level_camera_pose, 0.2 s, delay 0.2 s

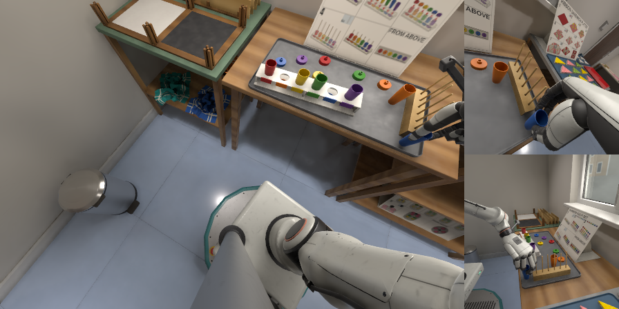R 596 470 253, 0 100 0, 97 0 22, 29, tips 21 42 175, 34 92 177, 9 92 177, -14 57 88, -30 57 79. Base. Camera 550, 0 93 37, 100 0 0
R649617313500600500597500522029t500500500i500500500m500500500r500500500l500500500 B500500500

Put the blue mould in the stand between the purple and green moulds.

R649596313500600500596499529015t502517496i498491498m500491497r500501494l500502495
